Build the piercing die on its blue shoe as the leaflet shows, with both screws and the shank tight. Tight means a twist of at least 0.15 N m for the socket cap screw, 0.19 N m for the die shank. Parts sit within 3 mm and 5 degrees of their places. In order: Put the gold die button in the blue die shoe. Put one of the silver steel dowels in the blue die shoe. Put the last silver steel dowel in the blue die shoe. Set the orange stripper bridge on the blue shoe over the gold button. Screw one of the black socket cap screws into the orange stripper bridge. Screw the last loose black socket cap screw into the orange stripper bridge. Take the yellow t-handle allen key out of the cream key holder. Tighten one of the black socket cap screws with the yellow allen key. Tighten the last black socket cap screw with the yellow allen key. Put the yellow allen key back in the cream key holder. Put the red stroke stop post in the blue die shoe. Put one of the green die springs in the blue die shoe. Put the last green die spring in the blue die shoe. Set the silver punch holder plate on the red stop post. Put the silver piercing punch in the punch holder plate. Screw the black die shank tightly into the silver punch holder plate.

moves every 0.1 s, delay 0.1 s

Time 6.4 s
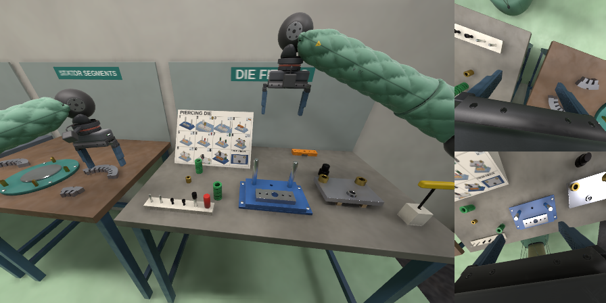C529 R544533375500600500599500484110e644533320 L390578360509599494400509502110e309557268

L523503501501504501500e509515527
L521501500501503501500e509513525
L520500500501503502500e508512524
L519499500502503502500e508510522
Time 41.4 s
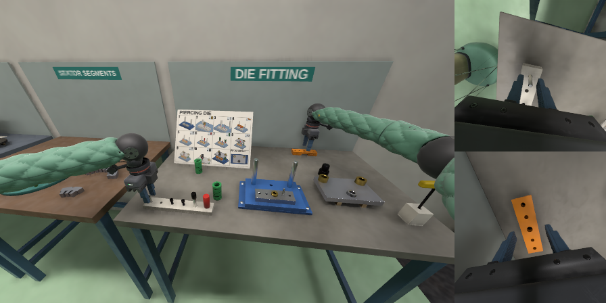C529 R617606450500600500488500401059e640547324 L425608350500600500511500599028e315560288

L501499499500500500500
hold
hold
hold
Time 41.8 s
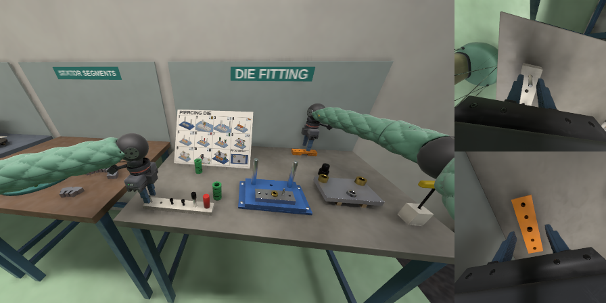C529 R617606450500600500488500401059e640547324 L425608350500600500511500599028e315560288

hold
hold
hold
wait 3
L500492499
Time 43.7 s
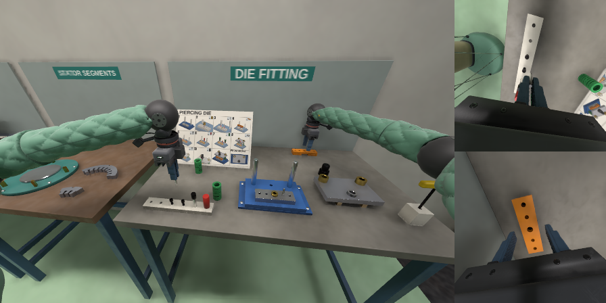C529 R617606450500600500487500401059e640547324 L455584351500600500511500599007e336554322

L554503500e550503546
L556504500e551504544
L555504500e553503540
L555504499e553502536
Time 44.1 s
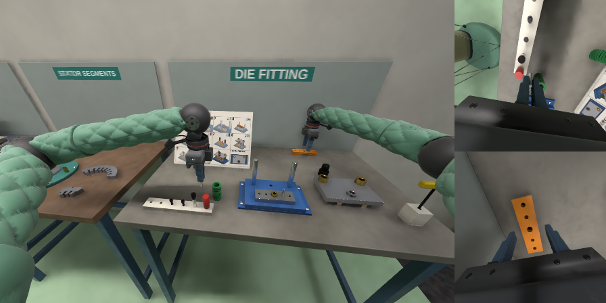C529 R617606449500600500487500401059e640547324 L478586351500600500511500599007e355554341

L554503500
L553503500
L554501500
L553504500
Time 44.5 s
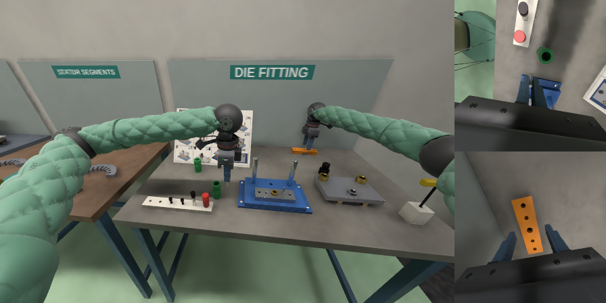C529 R617604449500600500488500401059e640546323 L504586352499600500511500599007e383552358

L553504500
L550503500e552501517
L544503500
L537503499
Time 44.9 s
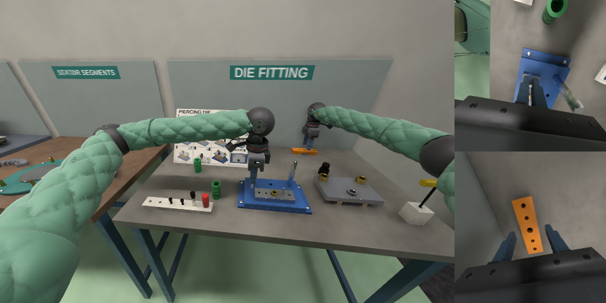C529 R617605449500600500488500401059e639546323 L523589352499600500511500599007e400553364

L526505499
L513506500
L503507500
L499504499
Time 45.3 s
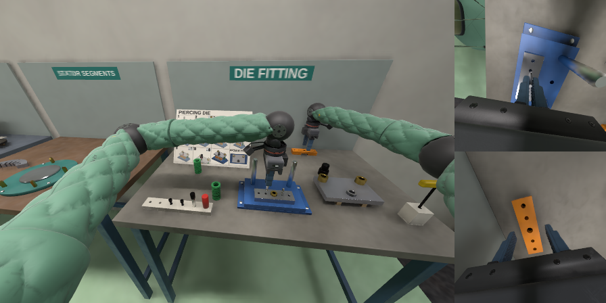C529 R617606449500600500488500401059e639547323 L535592352500600500511500599007e412554367

hold
hold
hold
hold
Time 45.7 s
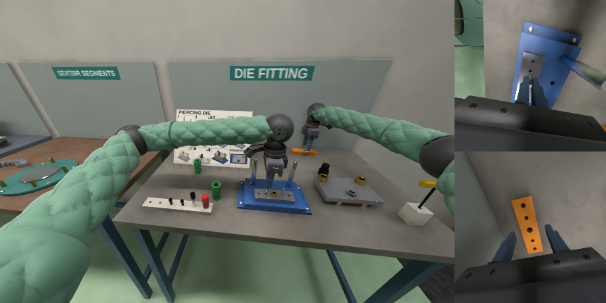C529 R617606449500600500488500401059e639547323 L535593352500600500511500599007e412555367

hold
L497499499
L496499499
hold
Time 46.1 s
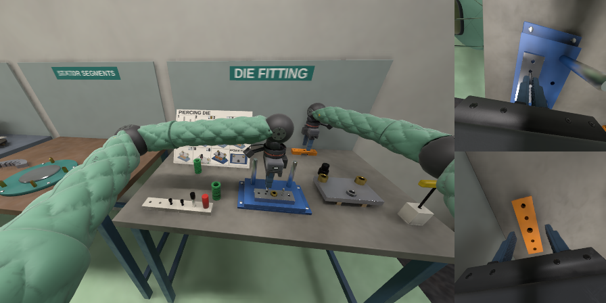C529 R617606449500600500488500401059e639547323 L535594352500600500511500599007e412555367

hold
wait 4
L499502500
L499506500
L499508499
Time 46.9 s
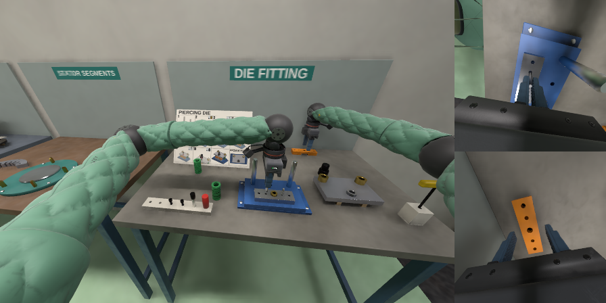C529 R617606449500600500488500401059e639547323 L535594353500600500511500599007e411555367

L499507499
hold
hold
hold
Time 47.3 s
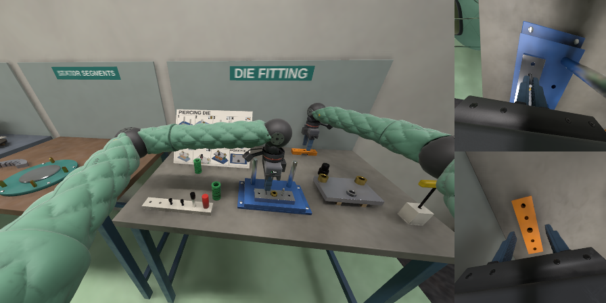C529 R617606449500600500488500401059e639547323 L535597353500600500511500599007e411557367

L499503499
L499508499
L499509499
L499506499
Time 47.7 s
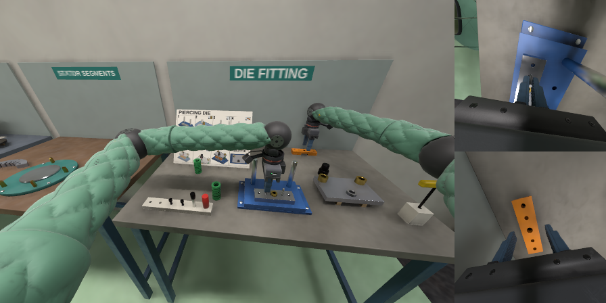C529 R617606449500600500488500401059e639547323 L535600353500600500511500599007e411558367

L499502499
L499500499
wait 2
L499499499501500500514
hold
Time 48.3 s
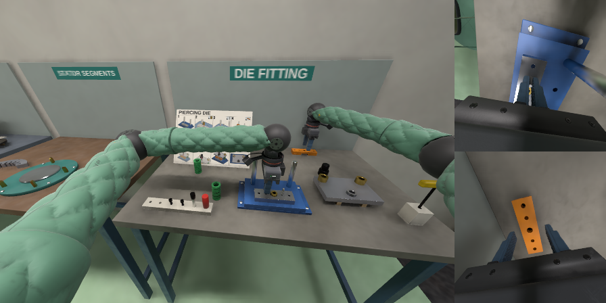C529 R617606449500600500488500401059e639547323 L535601353500600500511500599007e411559367

hold
hold
hold
hold
R498501500 L499493499
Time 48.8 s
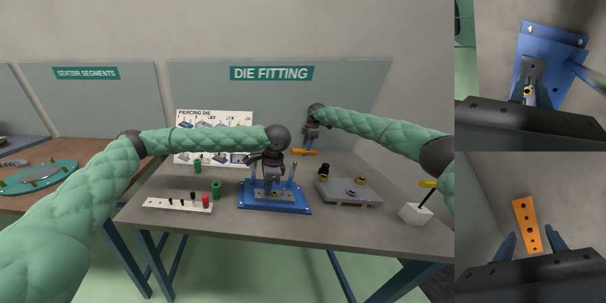C529 R617606449500600500488500401059e639547323 L535601352500600501511499599021e411559367

R496506501 L498486499500499500510
R495511501 L490478499500492499500e491491499
R496514500 L479475498500483499500e481489496
R497513499 L463481496500471500500e466492491
